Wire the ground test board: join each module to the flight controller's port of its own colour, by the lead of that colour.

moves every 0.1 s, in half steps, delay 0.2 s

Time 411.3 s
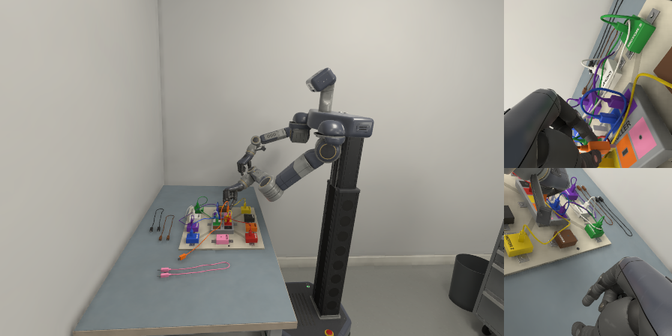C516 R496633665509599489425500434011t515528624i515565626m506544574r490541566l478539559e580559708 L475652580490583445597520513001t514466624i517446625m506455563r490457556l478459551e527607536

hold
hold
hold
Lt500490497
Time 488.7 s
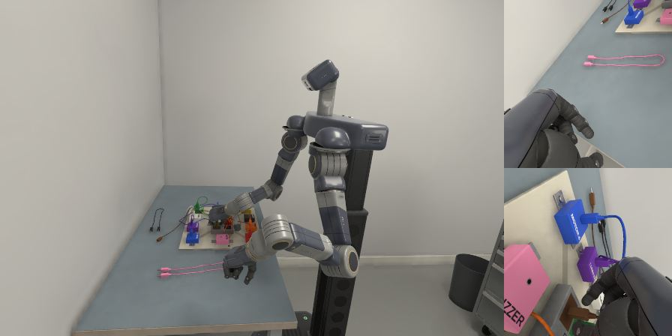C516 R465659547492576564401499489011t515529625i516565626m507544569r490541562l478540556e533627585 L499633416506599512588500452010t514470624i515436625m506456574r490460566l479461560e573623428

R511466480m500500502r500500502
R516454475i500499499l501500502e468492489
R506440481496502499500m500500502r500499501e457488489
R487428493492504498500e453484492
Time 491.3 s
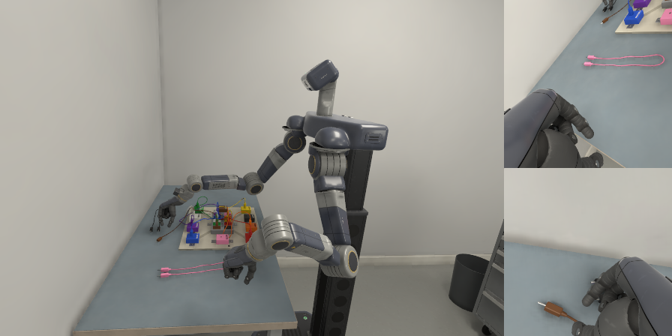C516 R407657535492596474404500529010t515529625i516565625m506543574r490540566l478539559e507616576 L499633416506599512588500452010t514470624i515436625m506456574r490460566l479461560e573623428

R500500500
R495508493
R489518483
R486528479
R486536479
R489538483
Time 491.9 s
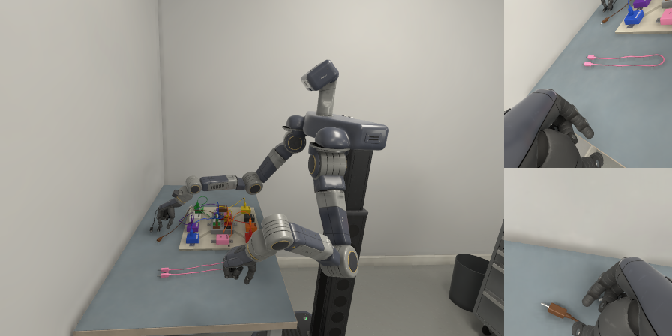C516 R405659533492596474404500529010t515529625i516565625m506543574r490540566l478539559e506615574 L499633416506599512588500452010t514470624i515436625m506456574r490460566l479461560e573623428

R492536488
R497532493
R500522500
R502510502
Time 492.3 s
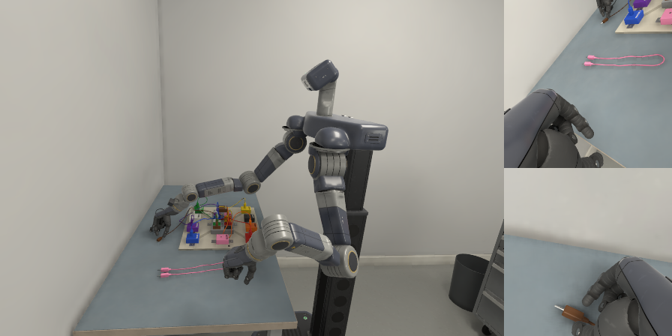C516 R402668529492596474404500529010t515529625i516565625m506543574r490540566l478539559e503612570 L499633416506599512588500452010t514470624i515436625m506456574r490460566l479461560e573623428

hold
hold
hold
Rt500506500i500496501
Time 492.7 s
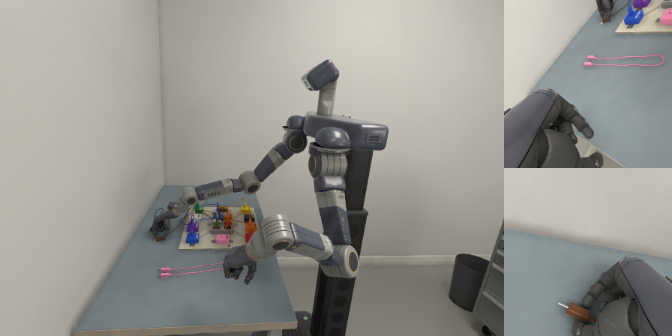C516 R402670529492596474404500529010t515528625i516565625m506543574r490540566l478539559e502612569 L499633416506599512588500452010t514470624i515436625m506456574r490460566l479461560e573623428

hold
Rt500507500i500495500
Rt500507499i501492499
Rt500507499
Rt500507499i501494500
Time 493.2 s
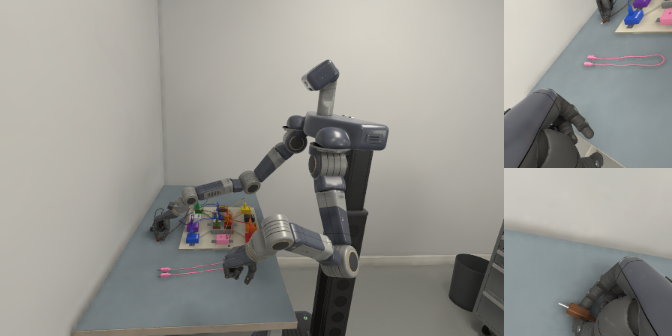C516 R402670528492596474404500529006t515531625i516561626m506543574r490540566l478539559e502612569 L499633416506599512588500452010t514470624i515436625m506456574r490460566l479461560e573623428

Rt500507498i500496498m500500499
Rt501512496i502491496m500500497r500501498l501501498
Rt501517494i502486494r500500497
Rm500500497r500500497l501501497
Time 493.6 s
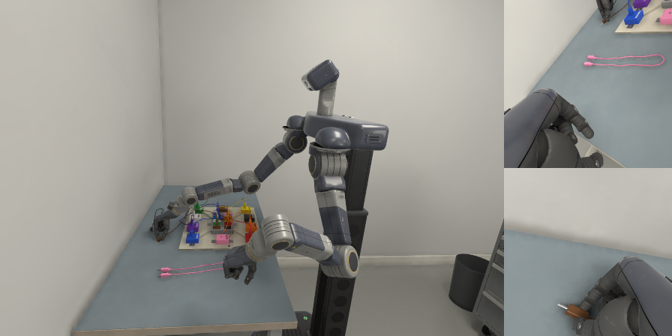C516 R402670528492596474404500529001t515534625i516557626m506543574r490540566l478539559e502612569 L499633416506599512588500452010t514470624i515436625m506456574r490460566l479461560e573623428

R503492503502496500500m500500497r500500497
R506476501504488499500m500500497r500500497l500500498
R509462498509474498500t501511497i502490497m500500497r500500497l500500498
R514460493515460497500t501507498i501493498m500500497r500500497l500500498e487488522
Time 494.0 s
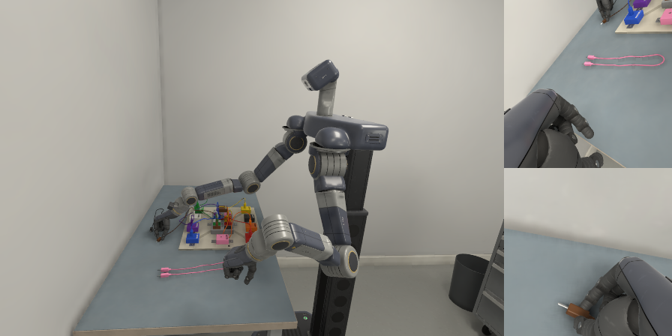C516 R402670529493596474404500528000t515535624i516557625m506544571r490540563l479540556e502612569 L499633416506599512588500452010t514470624i515436625m506456574r490460566l479461560e573623428

R516466491520448500500m500500497l500501498
R517474489522442501500m500500497r500501498l500501498
R519482490522442503500m500501498
R519486490521442505500r500502499
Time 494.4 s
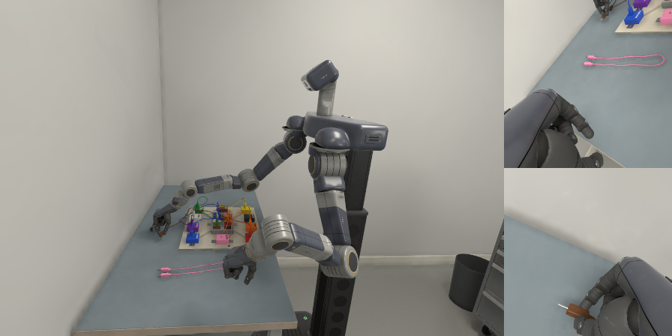C516 R405663527499599484400499500001t515535625i516557626m506544567r490540559l479540554e501611574 L499633416506599512588500452010t514470624i515436625m506456574r490460566l479461560e573623428

R521488490521442507500
R523490491520440511500
R522492493518440512500
R524494493517442514500
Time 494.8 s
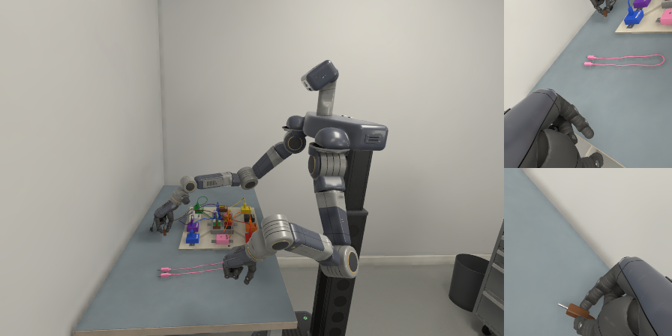C516 R408660525499600502410500456001t515535625i516557626m506545565r490542558l479541552e500609576 L499633416506599512588500452010t514470624i515436625m506456574r490460566l479461560e573623428

R524496493515442516500
R524498493513440517500e506500520
R524500495510440519500e508500520
R523500497510442521500e511504517
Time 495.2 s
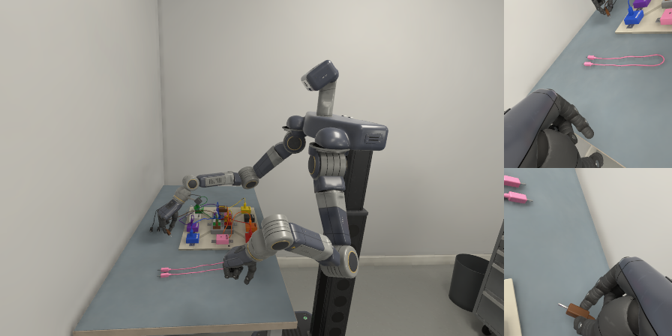C516 R413658524485598512438500421001t515535625i516557626m506545565r490542558l479541552e501610580 L499633416506599512588500452010t514470624i515436625m506456574r490460566l479461560e573623428

R523502497507442522500t501509497i501491496m500500499r499501499e513508515
R523504497503442521500t501507498i501493497e512506513
R521506498502448519500t501509497i501492497
R516506502500460516500t501507498i501493498
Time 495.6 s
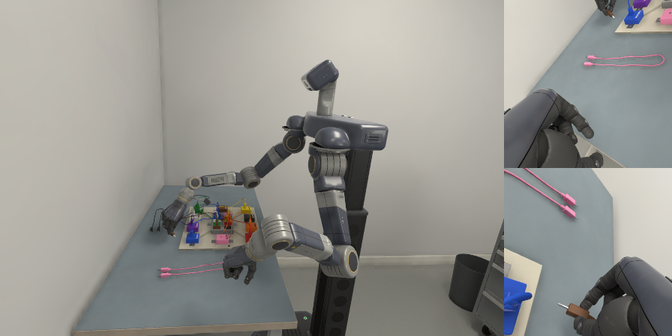C516 R417658522465593508479500402001t515535625i516557626m506545565r490542558l479541552e503611584 L499633416506599512588500452010t514470624i515436625m506456574r490460566l479461560e573623428

R510506500500474510500m500500501
Rr500499500
hold
hold
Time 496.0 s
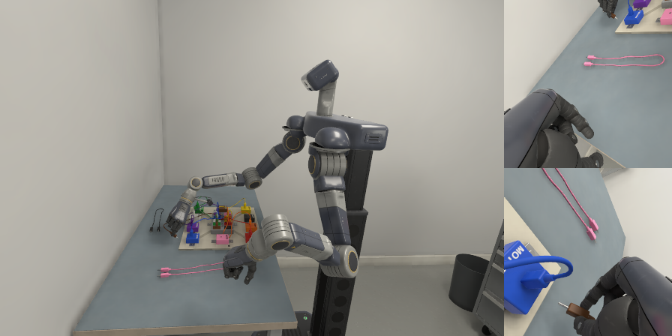C516 R420660521454589496510500400001t515535624i516558625m506545564r490543557l478541552e505612585 L499633416506599512588500452010t514470624i515436625m506456574r490460566l479461560e573623428

R505510503
R507522504500500498500
R507524504
R508520502
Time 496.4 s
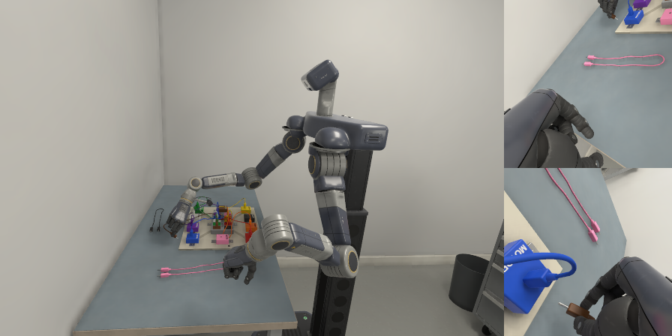C516 R420661521454589495511500401001t515535624i516558625m506545565r490542557l478541552e505612585 L499633416506599512588500452010t514470624i515436625m506456574r490460566l479461560e573623428

R512510503500500498500
R514498503
R516492503499500496500
R518492504499500494500
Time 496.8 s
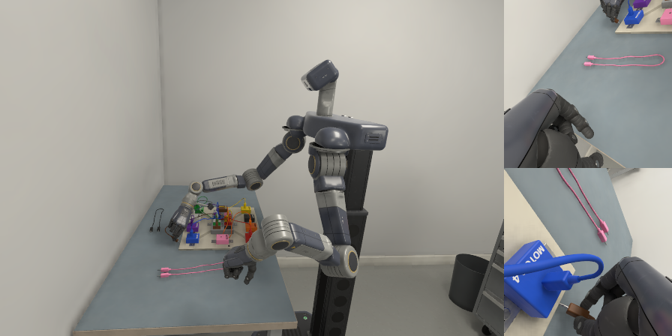C516 R422665521455589496511500401001t515535624i516558625m506545565r490542557l478541552e507613584 L499633416506599512588500452010t514470624i515436625m506456574r490460566l479461560e573623428

R518492504501500496500
R518494504501500496500
R518496502501500494500
R516498502
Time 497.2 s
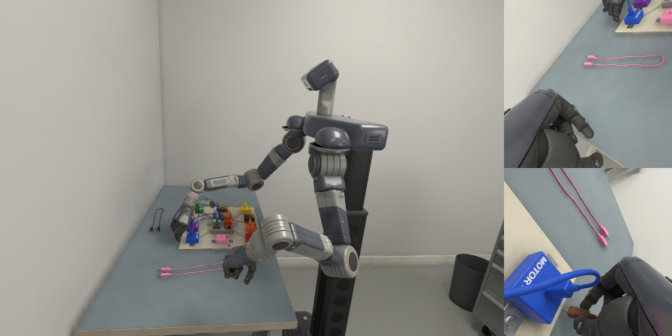C516 R425664522458591496511500401001t515535624i516558625m506545565r490542557l478541552e508614586 L499633416506599512588500452010t514470624i515436625m506456574r490460566l479461560e573623428

R510498502500500498500
hold
hold
hold
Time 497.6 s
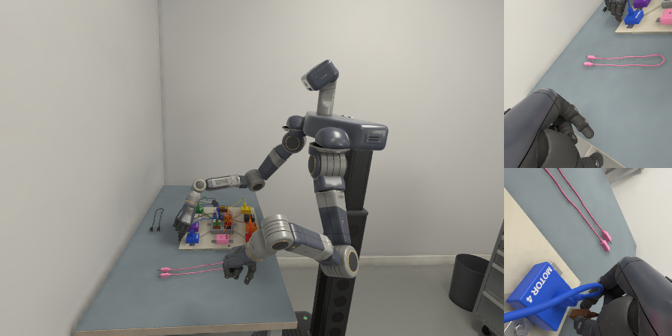C516 R428664522461592496511500401001t515535624i516558625m506545565r490542557l478541552e509615586 L499633416506599512588500452010t514470624i515436625m506456574r490460566l479461560e573623428

hold
R500476502i502491497
R497452503t501508498r500501500
R501426506m500500499e484480519
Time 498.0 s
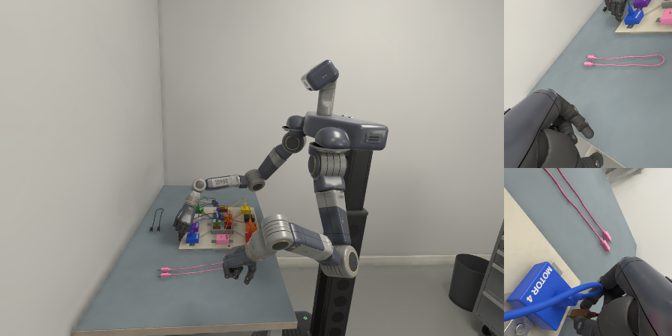C516 R428664522461592496511500401001t515535624i516558625m506545565r490542557l478541552e509615586 L499633416506599512588500452010t514470624i515436625m506456574r490460566l479461560e573623428

R504408509i501491497r500501499
R508394518
R515388526t501509497m500500499l500501499
R518388537498500502500
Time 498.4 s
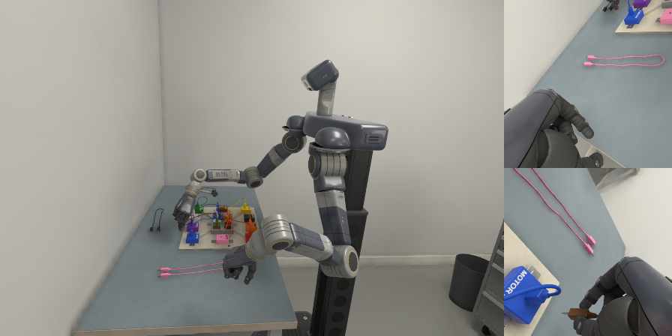C516 R427651523461592496511500401001t515535625i517557625m506545565r490543558l478541552e507611590 L499633416506599512588500452010t514470624i515436625m506456574r490460566l479461560e573623428

R522392548t501511497i501489497e494472538
R526400559500500502500t502513496i502488495m500500499r500500499e499472543
R530408568501500504500t502514496i503486495e505478542
R536420578499500504500t502516495i503484494e515484542
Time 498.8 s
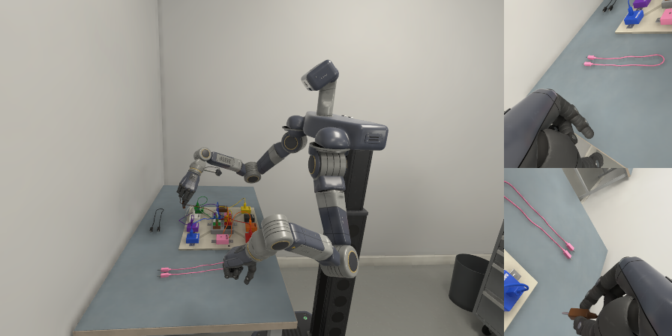C516 R431624531460591495511500401001t515535624i516557625m506545564r490543557l478542551e505606597 L499633416506599512588500452010t514470624i515436625m506456574r490460566l479461560e573623428

R540430587499500504500t502518494i503483493e523488544
R544446596499500504500i502483493e533494544
R547460603499498504500e544500543
R548476607499498504500e553508538
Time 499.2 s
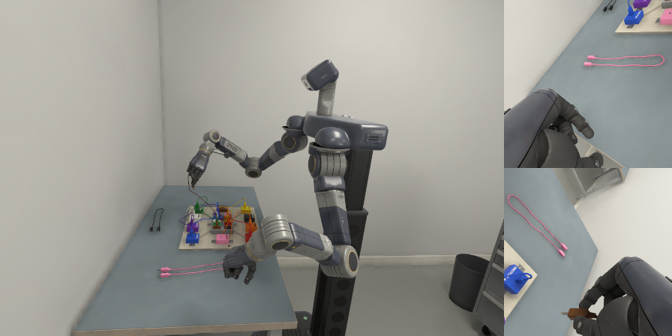C516 R439606548456590495510500401001t516535625i518557625m507545563r490543556l478542551e509603607 L499633416506599512588500452010t514470624i515436625m506456574r490460566l479461560e573623428

R549494609499500504500e559516531
R550512607499500504500e567524523
R548528605499500504500e569528513
R543548600499500504500e579524513
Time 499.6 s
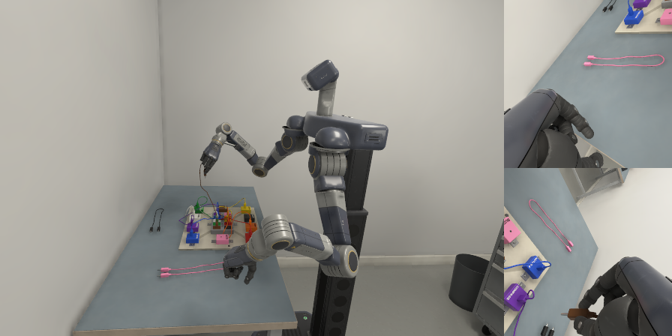C516 R449600571453588495511500401000t515535625i518556625m507545563r490543556l478542551e520604615 L499633416506599512588500452010t514470624i515436625m506456574r490460566l479461560e573623428

R541562591499500504500e580522510
R537576582501500504500t504515495i501486494e570530491
R533588571t504517494i501484493e557534476
R527598555500500502500t504518494e546534469
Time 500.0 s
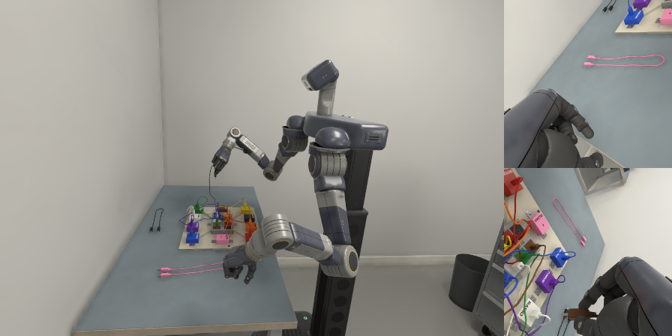C516 R459610593450586494511499401000t515535625i518556625m507545563r490543556l478542551e537610618 L499633416506599512588500452010t514470624i515436625m506456574r490460566l479461560e573623428

R521604544500500502500e538532465
R516608530t501518494e528528465
R512602521502500500500e520522467
R508582512e511516476
